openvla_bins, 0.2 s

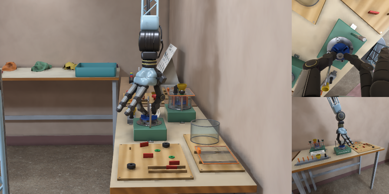R 12 51 1680, -1 98 20, -83 10 -54, 19, tips 0 -23 176, 30 120 162, 0 19 177, -30 122 159. Camera 484, 0 -98 -20

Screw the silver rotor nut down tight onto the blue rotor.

128 128 128 128 164 135 4 128 131 126 128 122 132 128 124 126 128 125 130
